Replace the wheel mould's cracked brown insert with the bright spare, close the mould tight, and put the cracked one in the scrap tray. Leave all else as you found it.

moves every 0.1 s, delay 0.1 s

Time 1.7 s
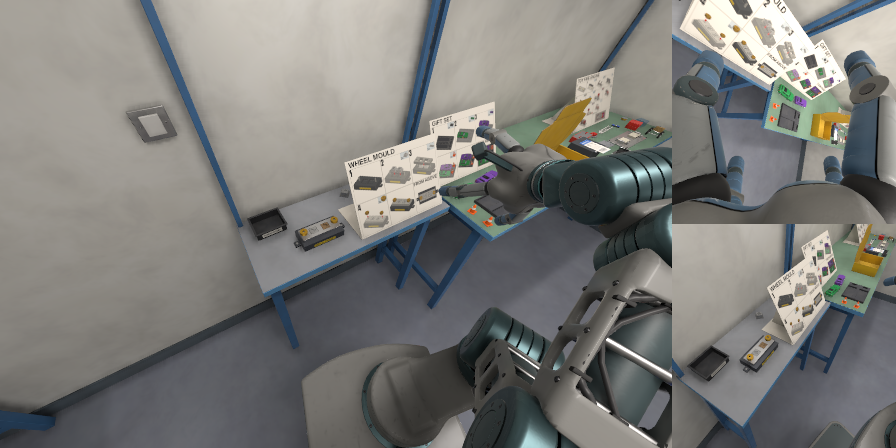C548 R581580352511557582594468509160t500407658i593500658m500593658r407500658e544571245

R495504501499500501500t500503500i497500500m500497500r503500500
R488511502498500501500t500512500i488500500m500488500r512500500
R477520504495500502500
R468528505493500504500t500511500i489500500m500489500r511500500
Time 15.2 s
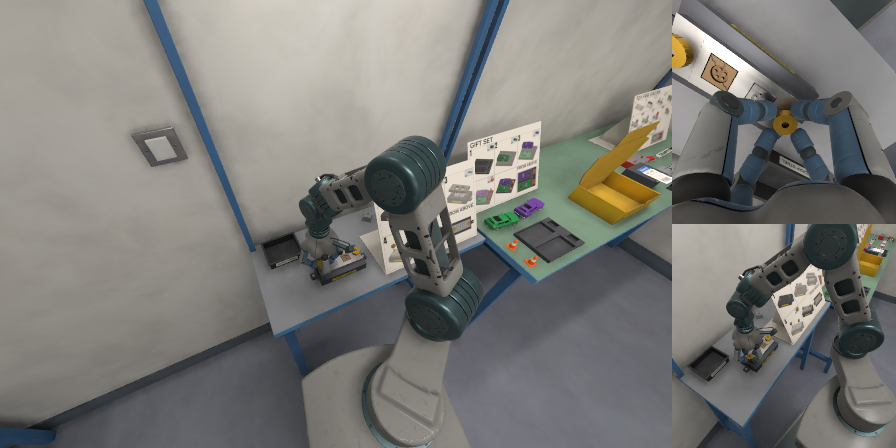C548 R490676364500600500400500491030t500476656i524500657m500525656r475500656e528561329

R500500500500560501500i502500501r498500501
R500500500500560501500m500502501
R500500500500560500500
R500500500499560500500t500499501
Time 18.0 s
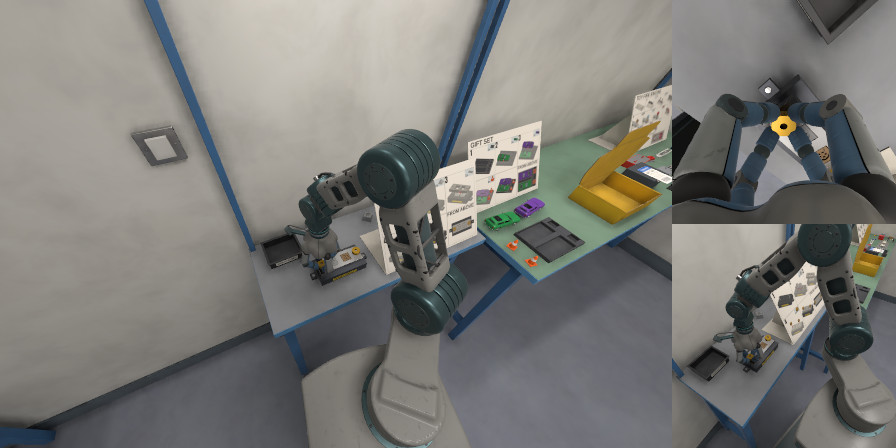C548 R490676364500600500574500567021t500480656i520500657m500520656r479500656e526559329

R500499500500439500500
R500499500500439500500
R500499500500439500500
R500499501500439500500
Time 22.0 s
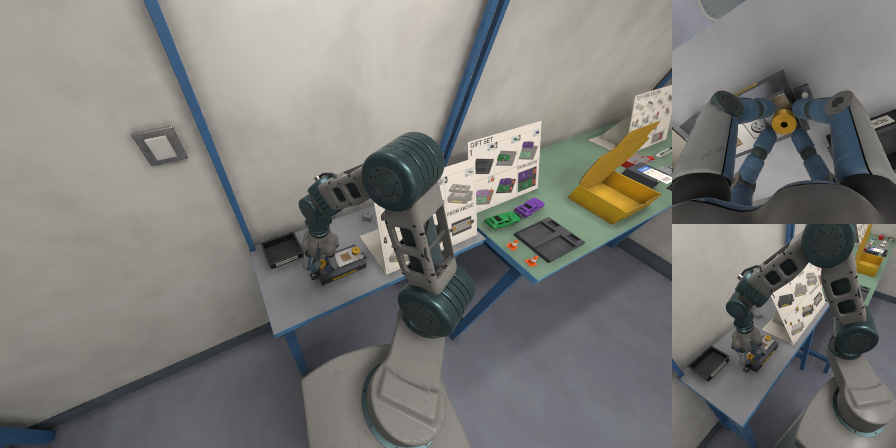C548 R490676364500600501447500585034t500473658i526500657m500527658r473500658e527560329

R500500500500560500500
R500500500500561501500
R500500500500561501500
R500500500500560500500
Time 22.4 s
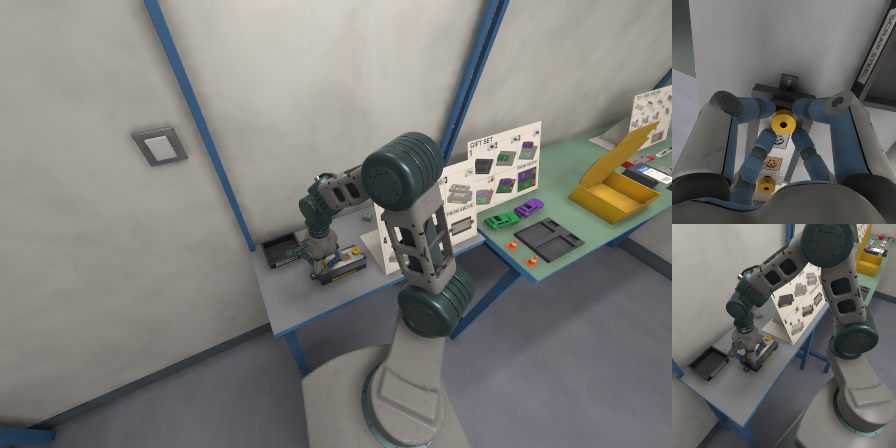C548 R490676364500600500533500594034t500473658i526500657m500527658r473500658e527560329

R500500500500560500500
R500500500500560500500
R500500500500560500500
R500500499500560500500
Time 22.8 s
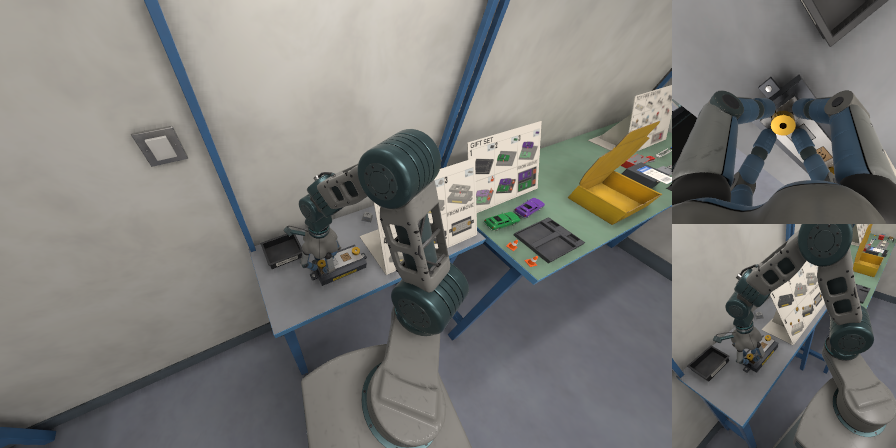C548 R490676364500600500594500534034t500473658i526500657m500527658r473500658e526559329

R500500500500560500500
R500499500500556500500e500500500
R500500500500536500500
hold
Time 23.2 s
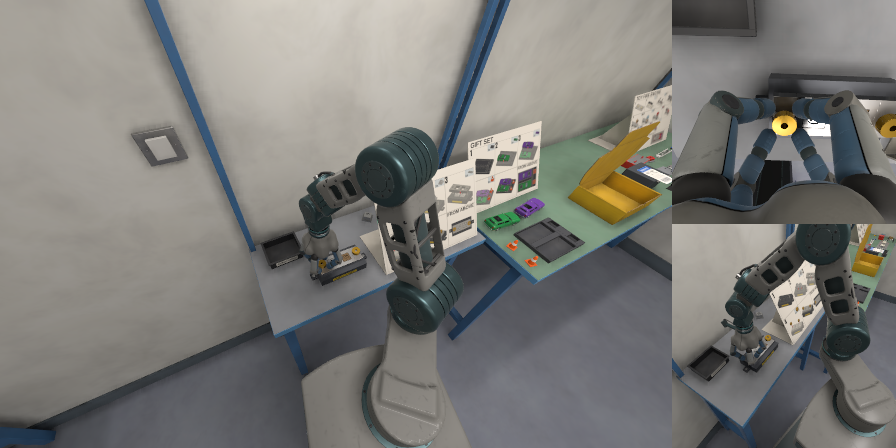C548 R490676364500600500592500461034t500473658i526500657m500527658r473500658e525558329

R500500500
hold
hold
R500500500500499500500t500506500i495500500m500495500r505500500
R500500500500497500500
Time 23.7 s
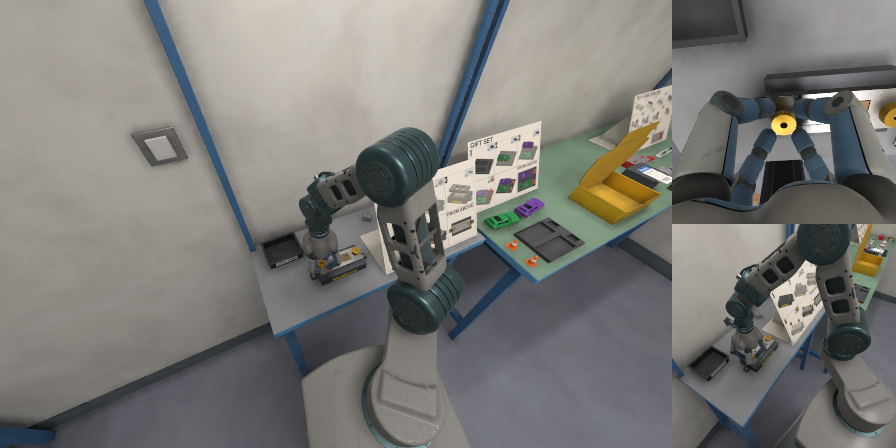C548 R490676364500600500592500460033t500474658i526500657m500526658r474500658e525558329

R500500500500492500500t500506500m500494500r505500500
R500500500500484500500t500502500m500498500
R500500500500466500500t500506497i493500496m500492496r508500496
R500499500500449500500t500510494i485500493m500485492r515500492
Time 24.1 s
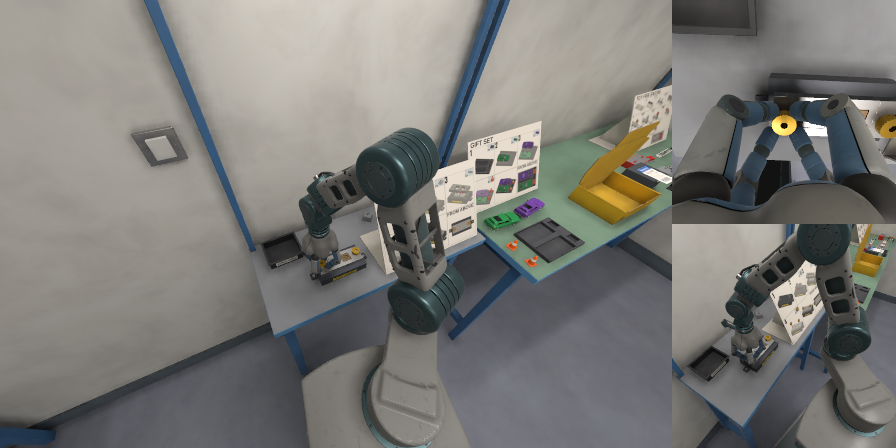C548 R490676364500600500599500487024t500479658i522500657m500522658r478500658e526558329

R501499500500441500500t500515492i479500489m500478488r522500488
R501499500500439500500
R500499500500439500500r520500489
R500498500500440500500
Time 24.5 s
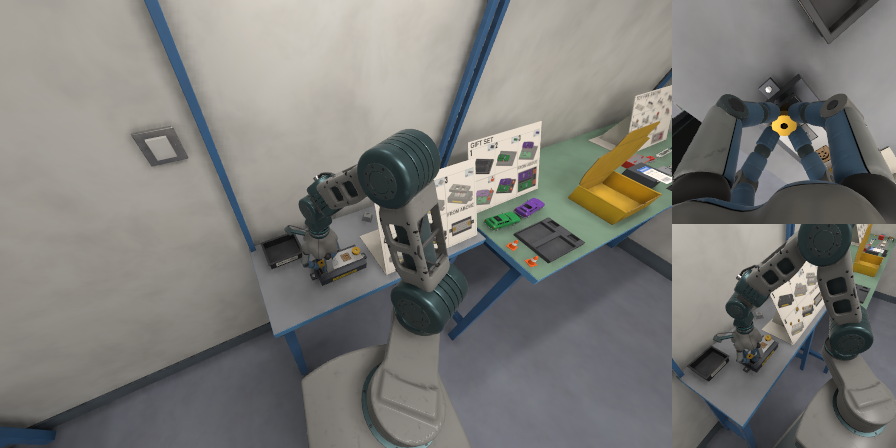C548 R490676364501600500573500568021t500480657i520500656m500521657r480500657e526559329

R500498501500440500500
R500499501500439500500
R500498501500439500500
R500498501500439500500e505504499
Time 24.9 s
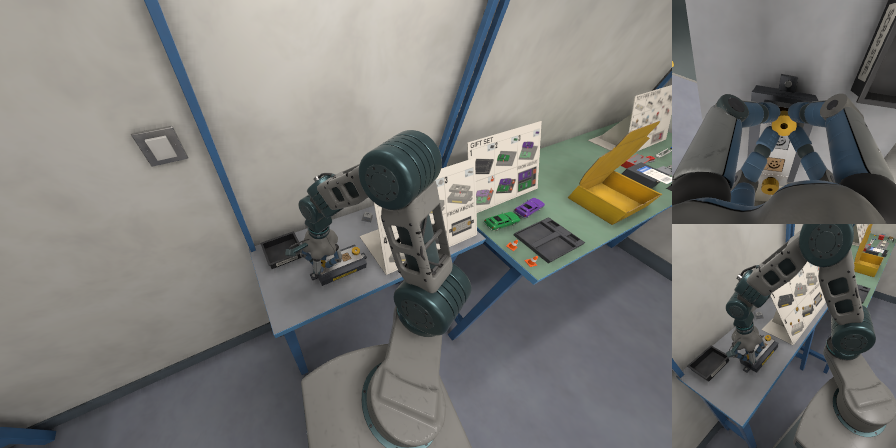C548 R490676364500600500493500600021t500480657i520500656m500521657r480500657e527559329

R500499501500439500500
R500498501500440500500
R500498501500440500500
R500498501500439500500
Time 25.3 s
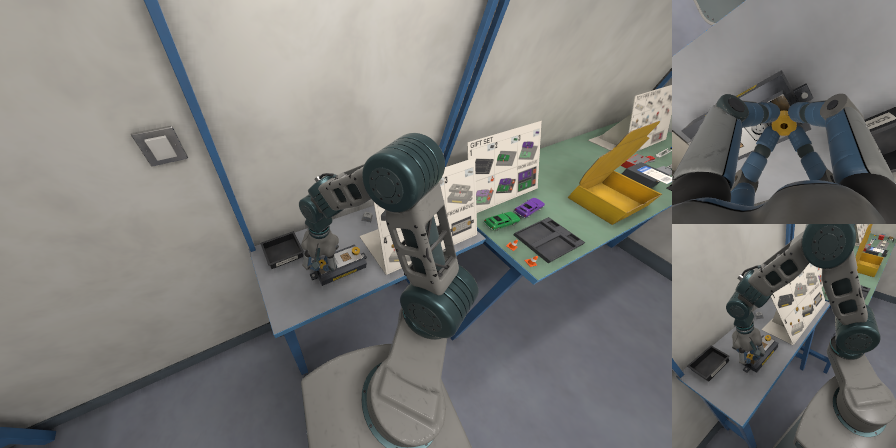C548 R491676364500600500418500558021t500480657i520500656m500520657r480500656e528560329

R500498501500439500500
R500499500500439500500
R500498500500440500500
R500498500500440500500
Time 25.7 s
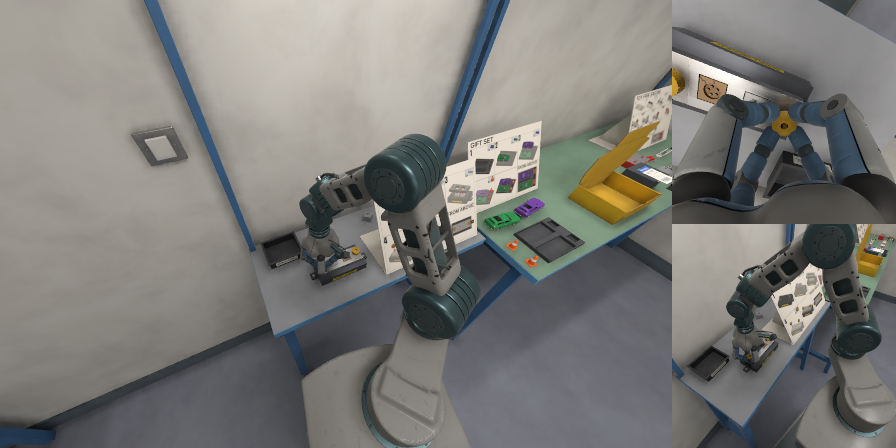C548 R490676364500600500404500473021t500480657i520500656m500521657r480500656e529561329

R500499500501439500500
R500498500501439500500
R500498500500439500500
R500499500500439499500e503503498
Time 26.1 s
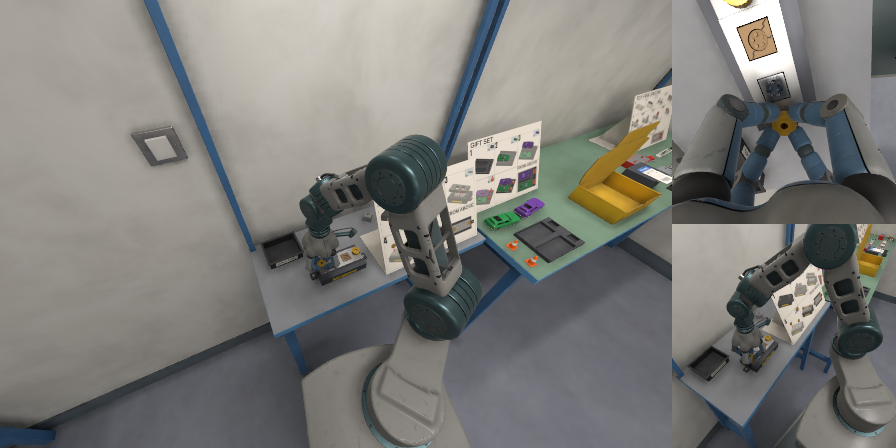C548 R490676364500600500461500408021t500480657i520500656m500521657r480500656e529561328

R500498500501439500500
R500498500500444500500
R500499500500464500500
hold
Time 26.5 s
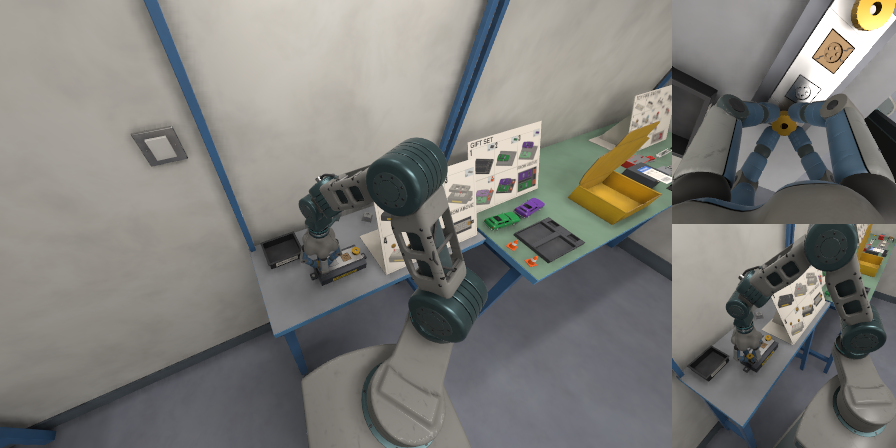C548 R490676364500600500534500406021t500480657i520500656m500521657r480500656e530562328

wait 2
R500498500500500500500
Rt500510495i485500492m500484491r515500492
R500499500500501500500t500503499i495500498m500494498r505500498
R500499500500503500500t500499500i501500500m500501500r499500500
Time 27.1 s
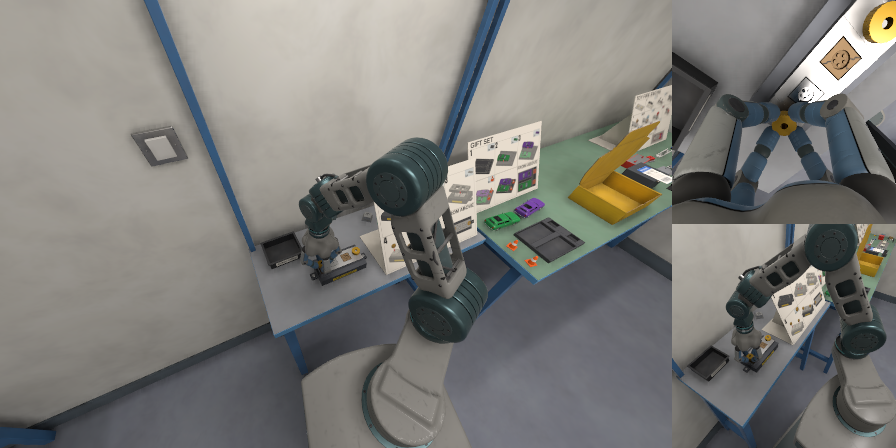C548 R490676364500600500536500407022t500480657i520500656m500521657r479500657e530562328

R500499500500510500500t500497500i503500500m500503500r497500500
R500499500500520500500t500496500i504500500m500504500r496500500
R500499500500537500500
R500500500500551500500i501500500
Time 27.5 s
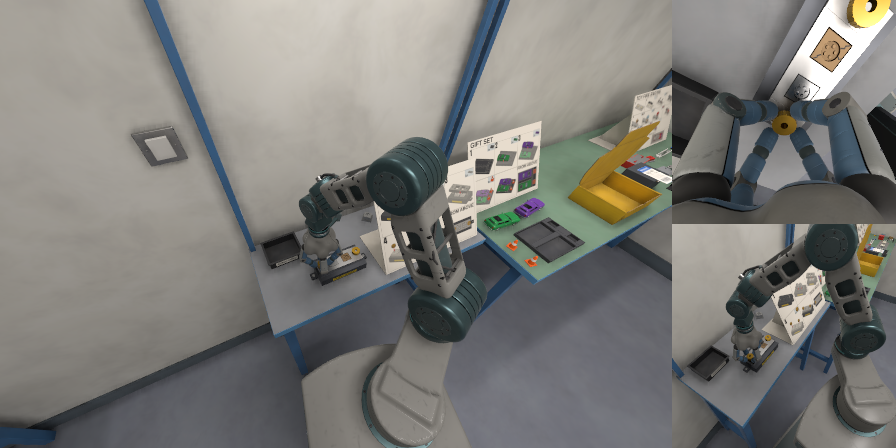C548 R490676364500600500505500400030t500476657i524500657m500525657r476500657e529562328

R500500500500558500500t500498500i501500500
R500500500500560500500i501500500m500501500r499500500
R500500499500561500500i502500500e501501499
R500500500500561500500t500499500m500501500
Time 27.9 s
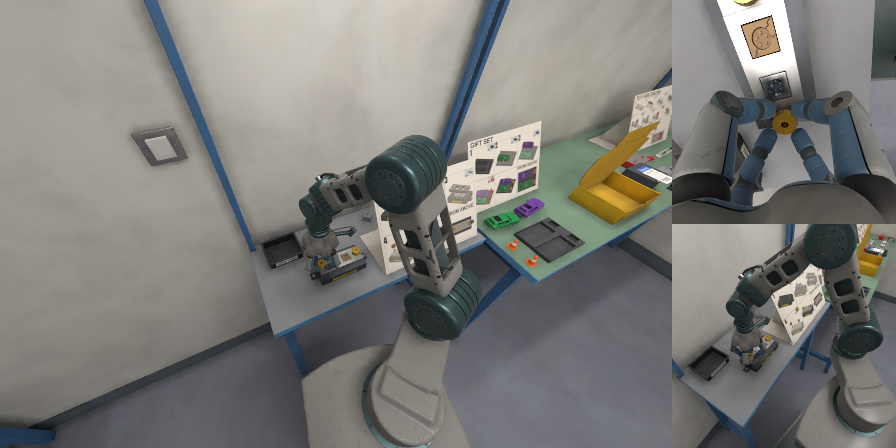C548 R490676364500600500427500432033t500474657i525500657m500526657r474500657e529561328

R501500500500560500500r499500500
R500500500500560500500
R500500500500560500500
R501500500500560500500
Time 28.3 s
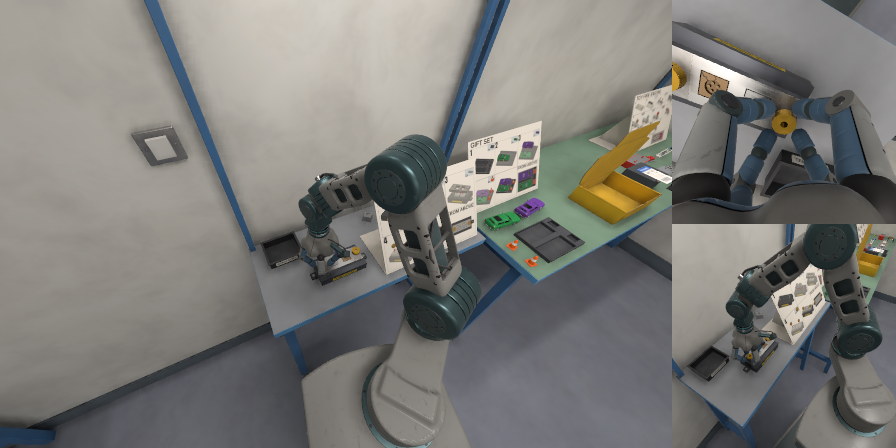C548 R490675364500600501401500513034t500474657i526500657m500526657r474500657e529560328

R500500500500560501500
R499500500500560501500
R500500500500560500500
R500500500500560500500
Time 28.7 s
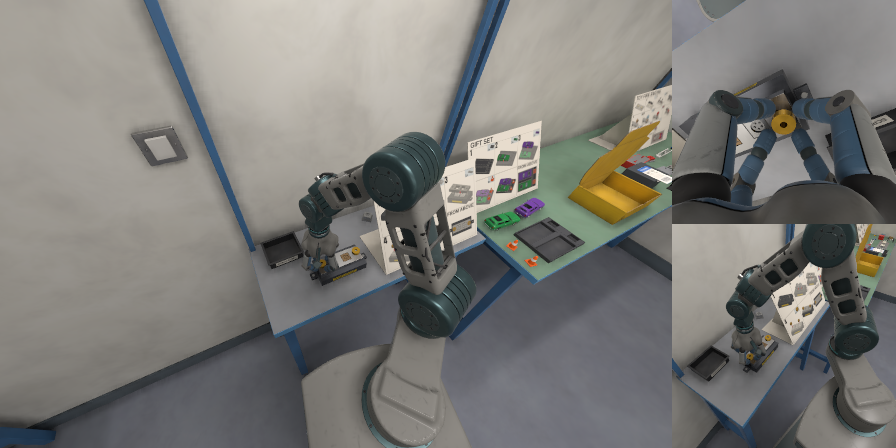C548 R490676364500600501448500585034t500473657i526500657m500526657r473500657e527560329

R500500500500560501500e501500500
R500500500500560501500
R501499500500560500500
R500499500500560500500
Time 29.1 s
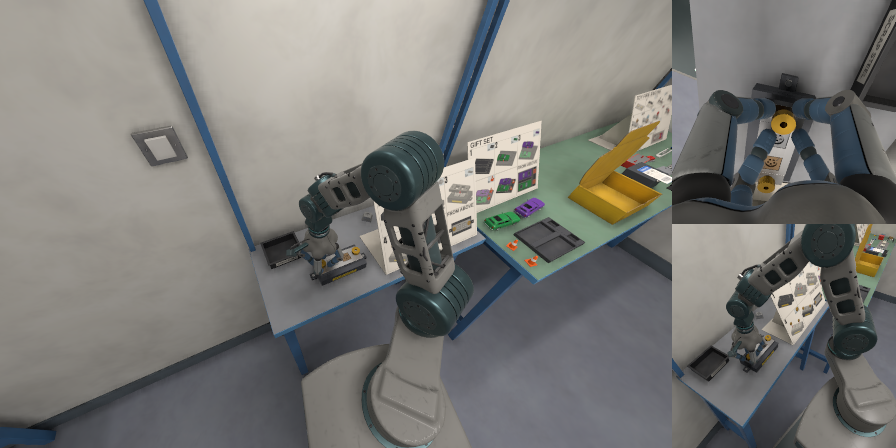C548 R490675364500600501533499595034t500473657i526500657m500526657r473500657e527559329

R500500499500561500500
R501500500500561501500
R500500500500560501500e500500501
R499500500500560500500
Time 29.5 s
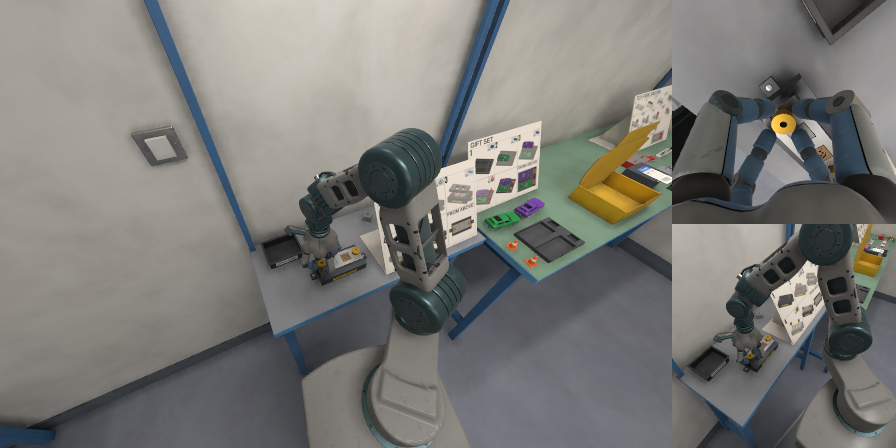C548 R490676364500600500594500534034t500473657i526500657m500526657r473500657e527558329

R500500500500560500500
R500500500500556500500
R500500500500536500500
hold
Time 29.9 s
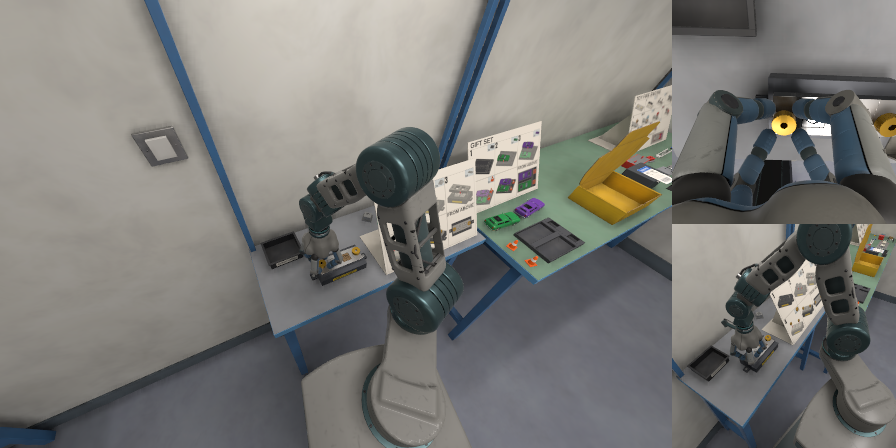C548 R490676364500600500592500461034t500473657i526500657m500526657r473500657e525558329

hold
hold
R500500500500499500500t500504500i497500500m500495500r504500500
R500500500500497500500
R500500500500492500500t500504500m500495500
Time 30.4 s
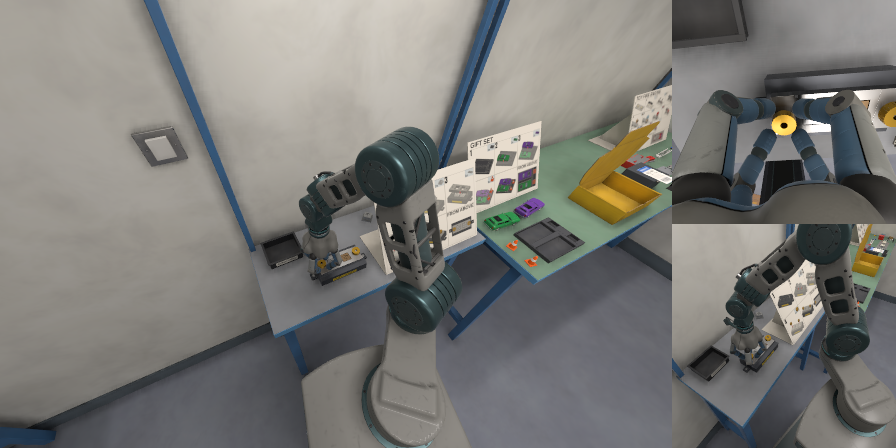C548 R490676364500600500592500461030t500475657i525500657m500525657r475500657e525558329

R500500500500483500500t500504500i497500500m500495500r504500500
R500500500500466500500i497500501m500500499r504500501
R500499500500449500500t500499500i497500500m500500499
R501499500500441500500t500501500i499500500m500498499r501500500
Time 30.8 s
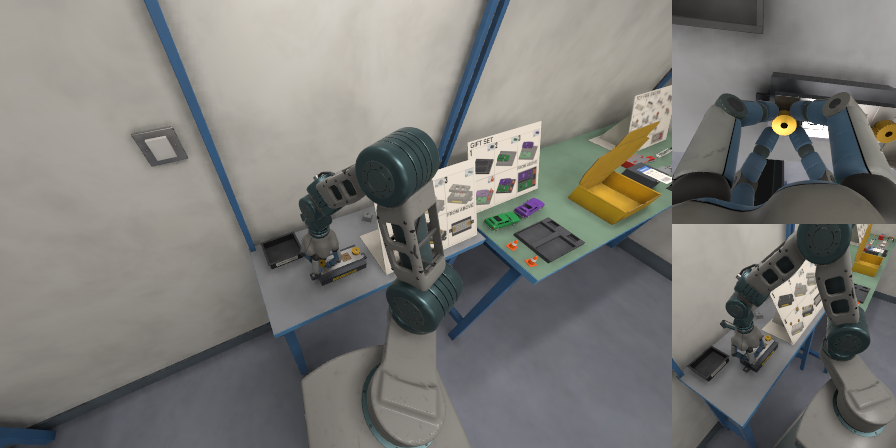C548 R490676364500600500600500497025t500479658i522500657m500523658r478500658e526558329

R501500500500440500500t500506497i493500496m500488496r509500495e505504500
R500500500500439500500t500512495i484500492m500481492r517500491
R500500500500439500500t500516492i478500488m500476488r523500487
R500500501500439500500i479500489
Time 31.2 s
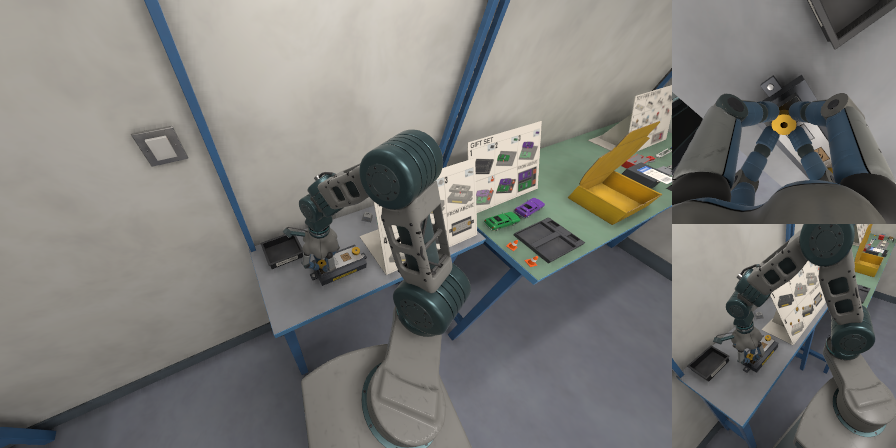C548 R490676364500600500565500576022t500479657i521500657m500520657r480500657e527559329

R500499500500439500500i480500489r521500488
R500499500500440500500t500514493
R500499500500440500500
R500499500500439500500
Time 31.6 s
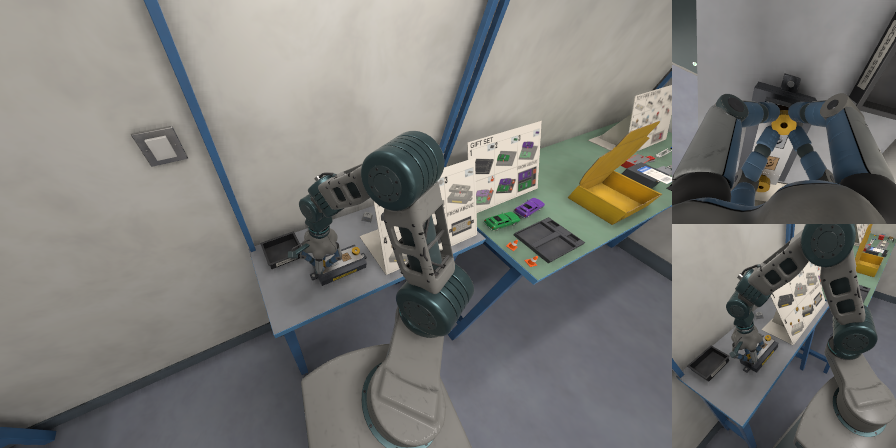C548 R490676364500600500483500598021t500480657i520500656m500520657r480500657e528560328

R500499500500439500500
R500499500500439499500
R500499500500439499500e503504499
R500499500500439500500
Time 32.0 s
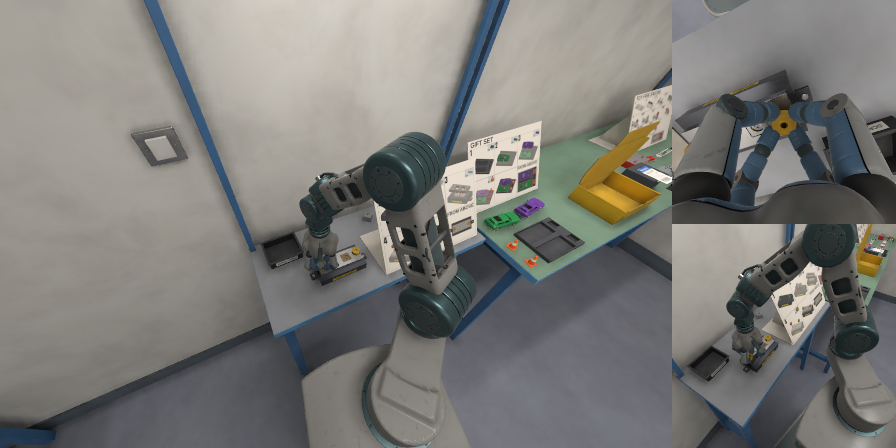C548 R490676364500600500412500548021t500480657i520500656m500520657r480500657e529560328

R500499500500440500500
R500499500500440500500
R500499500500439500500
R500499500500439500500
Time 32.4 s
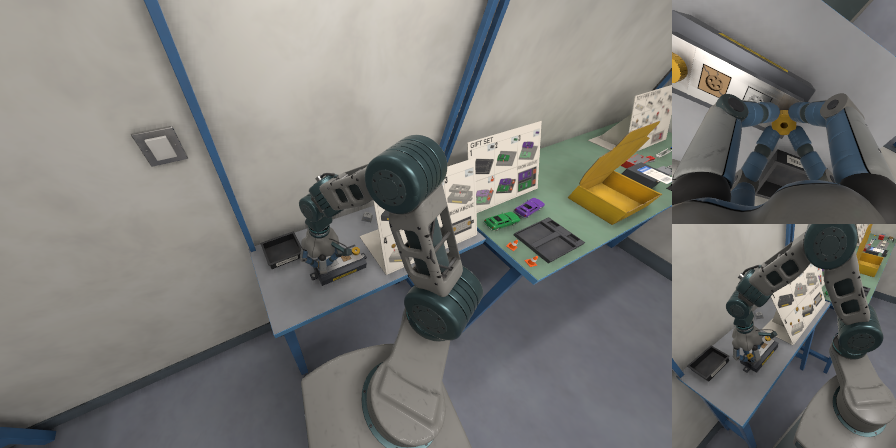C548 R490676364500600500408500462021t500480657i520500656m500520657r480500657e529561328

R500499500501439499500m500477487r520499489
R500499500501439500500
R500499500500440500500
R500499500500440500500
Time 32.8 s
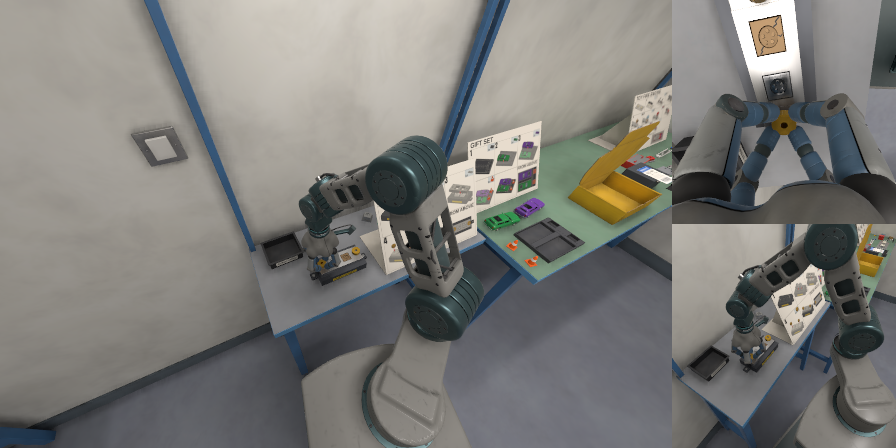C548 R490676364500600500472500404021t500480657i520500656m500520657r480500657e529561328

R500499500500443500500
R500499500500464500500
R500499500501486500500
Rt500512494i484499492m500480489r517499492
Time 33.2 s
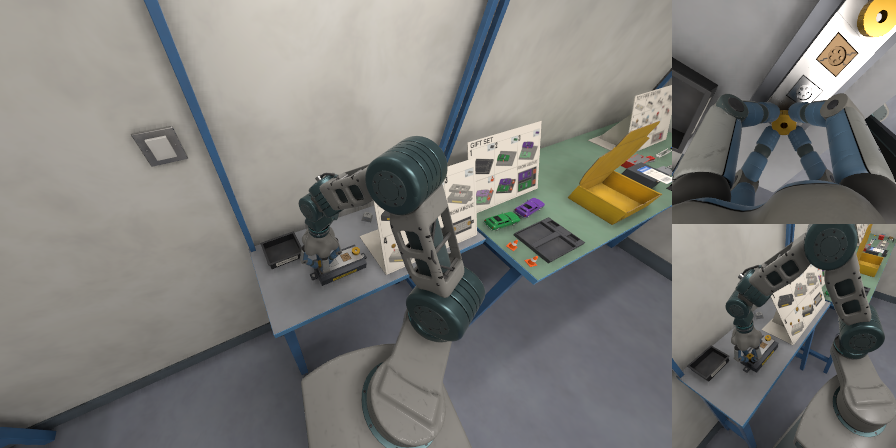C548 R490676364500600500536500407021t500480657i520500656m500520657r480500657e529561328

Rt500510496i487499494m500483492r513499494
Ri487499494m500483491r513499494
Ri487499493r513499493
Ri487499494r513499494
R500499501
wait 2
R500499501500501500500t500505498i493499497m500491496r507499497
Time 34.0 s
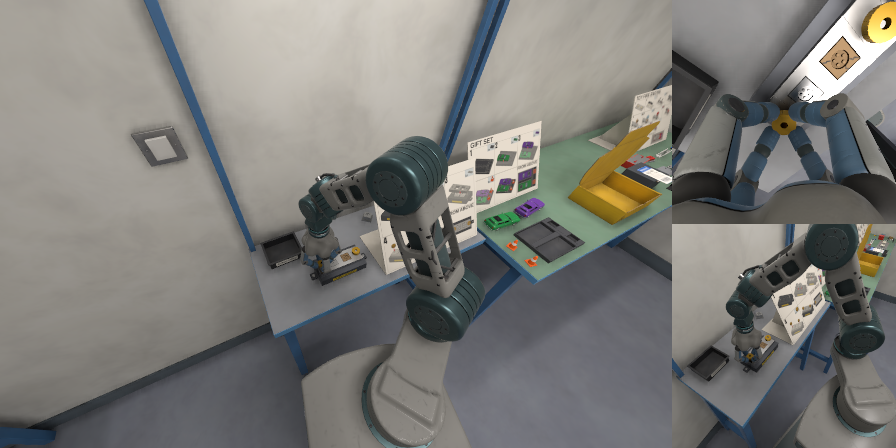C548 R490675364500600500536500407022t500480657i521500657m500520657r479500657e529561328

R500499500500504500500t500499500i500500499m500499500r500500499
R500499500500511500500t500498500i502500500m500502500r498500500e502502499
R500499500500520500500t500496500i504500500m500504500r496500500
R500499500500536500500t500496500i504500500r496500500
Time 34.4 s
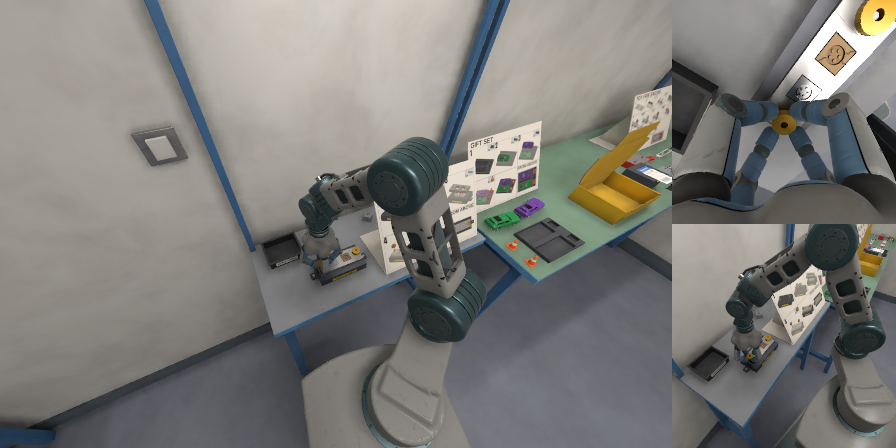C548 R490675364500600500521500402027t500477657i523500657m500523658r477500657e530562328

R499500500500551500500i502500500
R499500500500558500500i501500500m500502500r498500500
R500500500500560500500t500499500i501500500m500502500
R501500500500561500500r499500500
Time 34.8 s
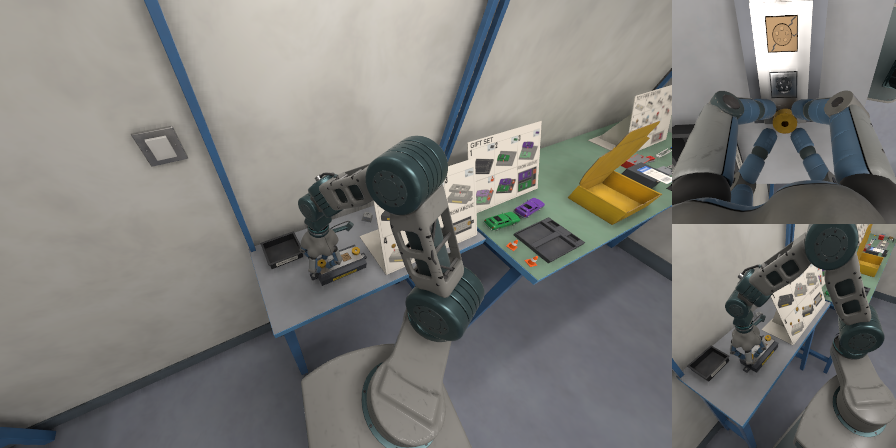C548 R490675364500600500444500417033t500474657i525500657m500526658r474500657e529561328

R500500500500560500500i501500501
R500500500500560500500e501501500
R500500500500560500500
R501500500500560501500
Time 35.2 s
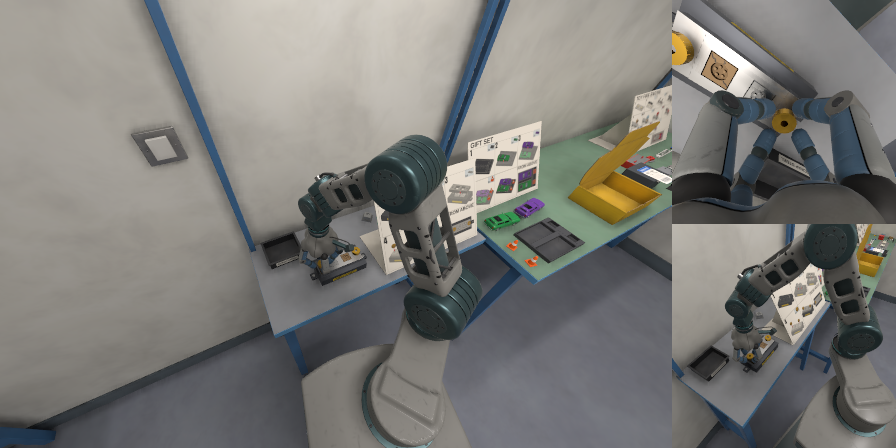C548 R490675364501600500400501491034t500474657i527500658m500527658r473500657e529561328

R500500500500560501500
R500500500500560500500
R500500499500560500500
R500500500500561500500
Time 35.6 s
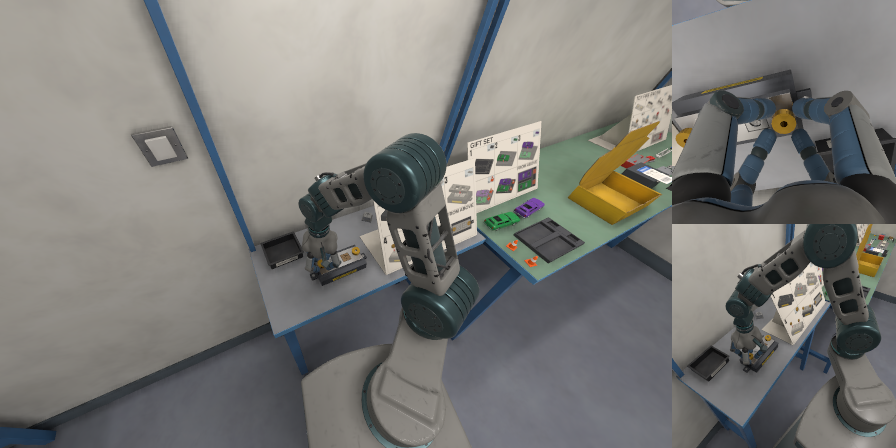C548 R490675364500600501430500571034t500474657i527500658m500527658r473500657e528560328

R500500500500560500500
R500500500500560501500
R500500500500560501500e501501500
R500500500500560500500
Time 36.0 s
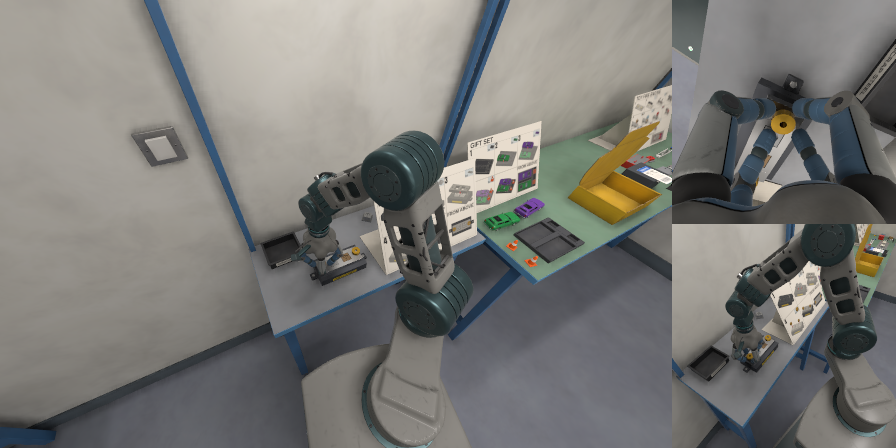C548 R490675364500600500511500599034t500474657i527500658m500527658r473500657e528559328

R500500500500560500500
R500500500500560500500
R500500500500560500500
R500500500500560500500
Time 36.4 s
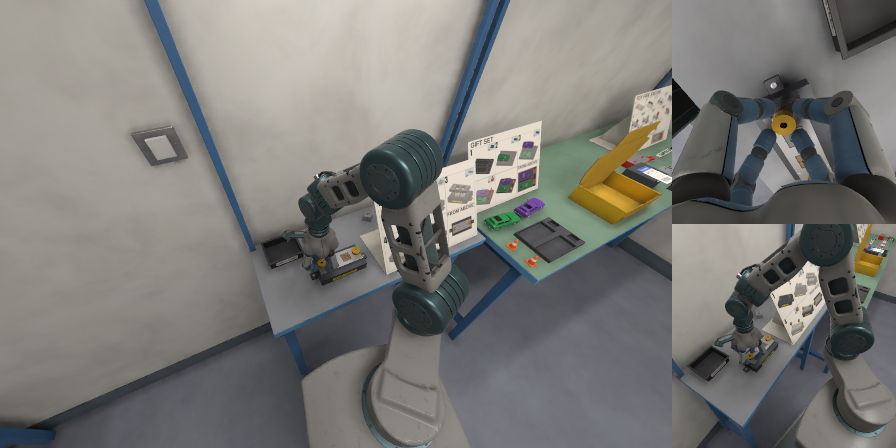C548 R490675364500600500584500555034t500474657i526500658m500527658r473500657e526559329

R500500500500560500500
R500499500500560500500e501499500
R500500500500557500500
R501500500500536500500
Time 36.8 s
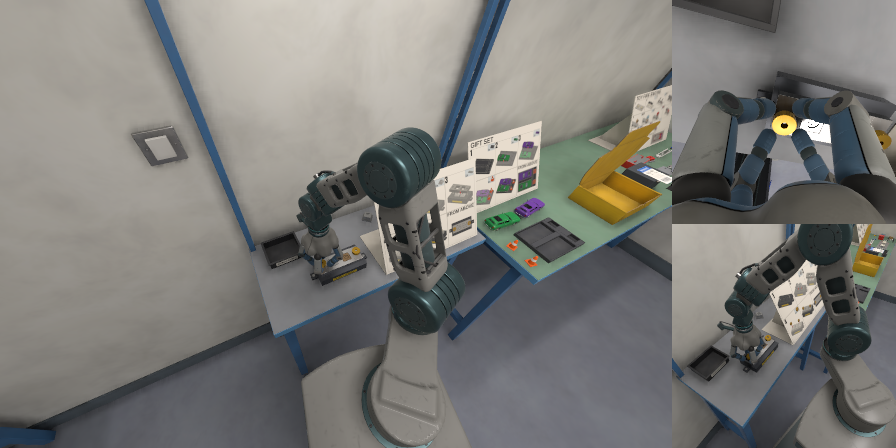C548 R490675364500600500596500471034t500474657i526500658m500527658r473500657e526558329

R500500500501513500500
hold
R500500500500500500500
hold
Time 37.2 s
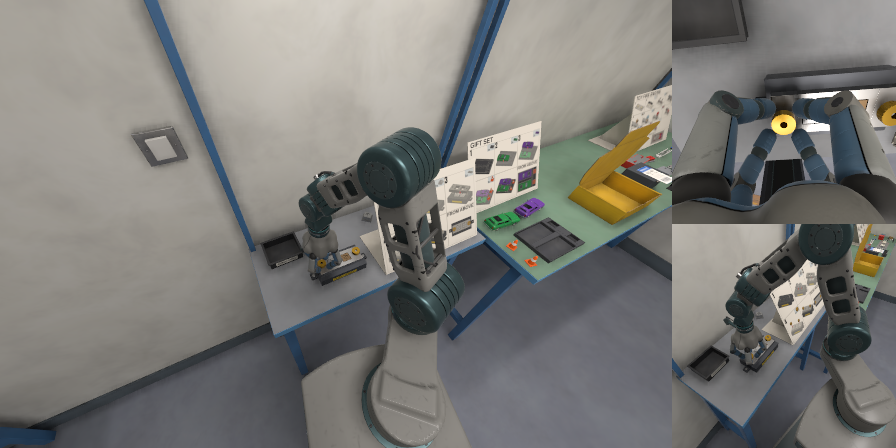C548 R490675364500600500592500460034t500474657i526500658m500527658r473500657e526558329

hold
hold
R500500499500499500500t500505500i494500500m500495500r505500500
R500500499500497500500
R500500500500491500500t500505500i494500500m500495500r505500500
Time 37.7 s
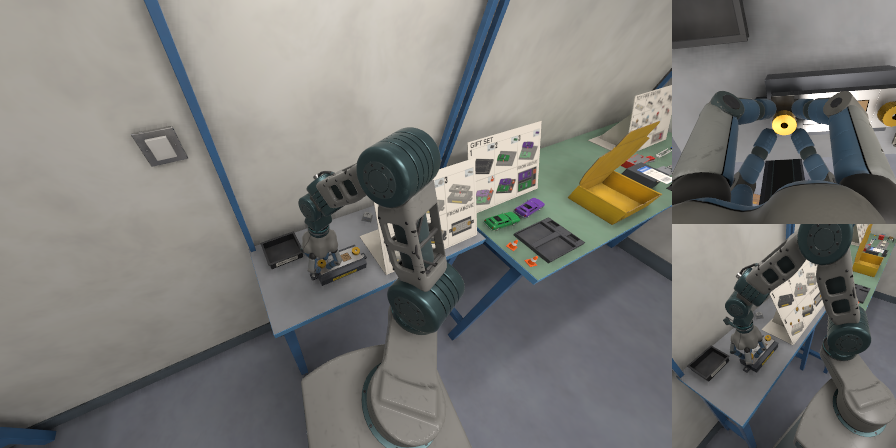C548 R490675364500600500592500462028t500477657i523500658m500524658r476500657e526558329

R501500500500483500500t500502500i498500500
R500500500500466500500t500503498i493500497m500494497r506500497
R500500500500450500500t500508495i486500492m500486493r513500493
R500500500500441500500t500513493i478500488m500479489r521500489
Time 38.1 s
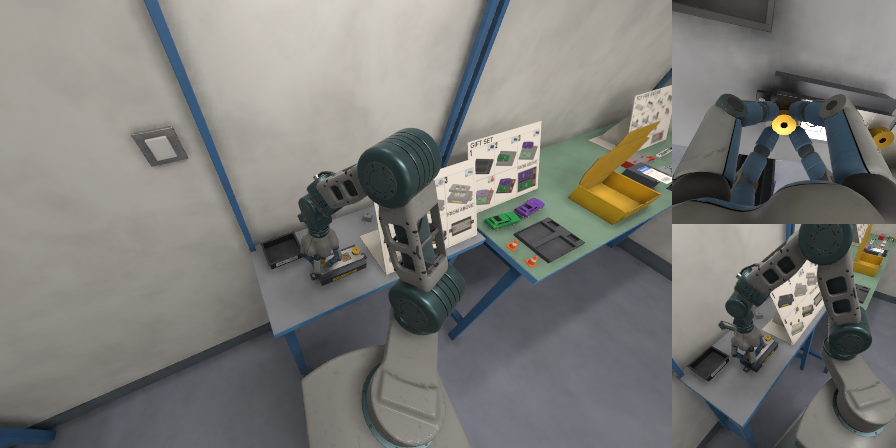C548 R490675364500600500600500508023t500479657i521500657m500521657r479500657e526558329

R500499500500439500500t500513494i478500488m500479489r520500489
R500499500500439500500i479500489
R500499500500440500500t500512494
R500499500500440500500
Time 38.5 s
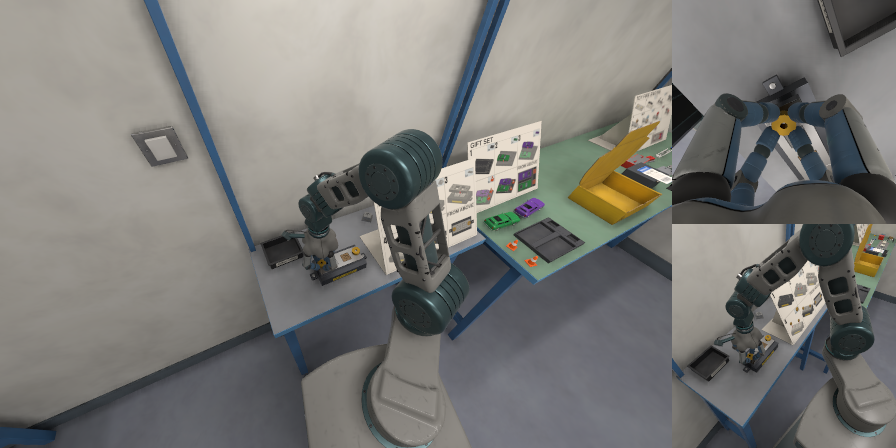C548 R490676364500600501557499582021t500480656i520500657m500520657r479500656e527559329

R500499500499439500500e505504500
R500499500499439500500
R500499500500439500500
R500499500500439500500
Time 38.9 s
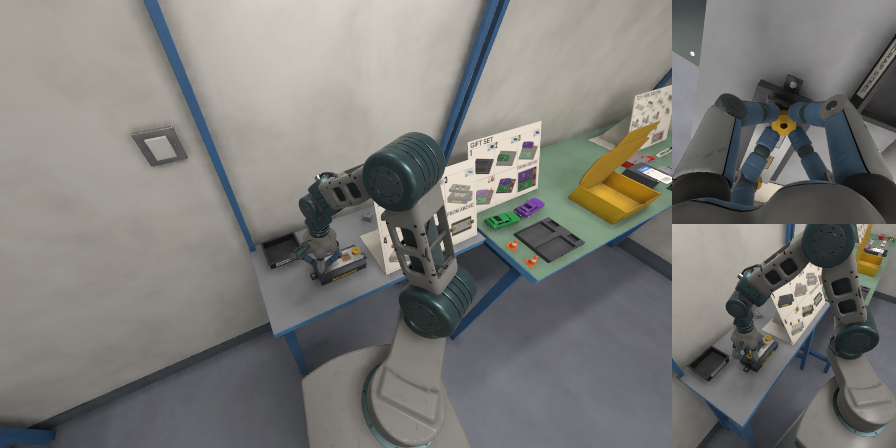C548 R490675364500600500471500596021t500480656i520500657m500520657r479500656e528560328

R500498501500439500500
R500499501500440500500
R500499500500440500500
R500498500500439500500
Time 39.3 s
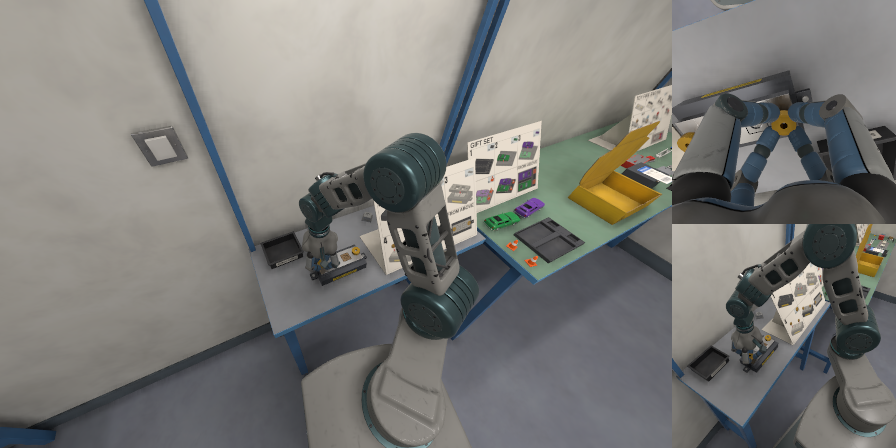C548 R490675364500600500407500538021t500480656i520500657m500520657r479500656e529560328

R500498501500439500500
R500498500500439500500
R500498500501440500500
R500497500501440500500
